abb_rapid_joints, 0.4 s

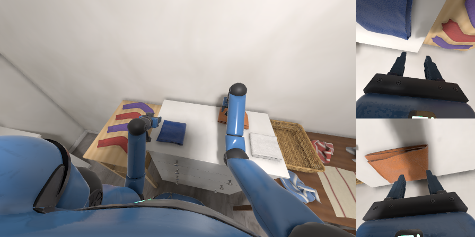R joints -4 38 87 -8 -107 7, 683 -200 483, 31 -11 -94, 12 99 -8, 55. L joints 5 -2 139 3 -89 -3, 512 238 500, 75 0 -67, -1 100 0, 48. Torso joints 703. Base. Head 11 52. Camera 104 15 1059, 61 12 -78, 20 -98 0
T_ROB_R: MoveAbsJ [-4.4,38.3,86.8,-8.2,-107.2,7.0], vmax, fine, tool0;
T_ROB_R: g_MoveTo 55.1;
T_ROB_L: MoveAbsJ [4.7,-2.0,139.4,3.3,-89.2,-2.8], vmax, fine, tool0;
T_ROB_L: g_MoveTo 48.5;
Set_torso [702.7];
Set_base [0.0,0.0,0.0];
Set_head [11.5,51.6];

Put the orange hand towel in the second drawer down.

T_ROB_R: MoveAbsJ [-5.3,47.4,62.9,-8.5,-101.3,11.6], vmax, fine, tool0;
T_ROB_L: MoveAbsJ [4.7,-2.1,139.5,3.4,-89.3,-2.8], vmax, fine, tool0;
Set_base [0.0,-0.1,0.0];
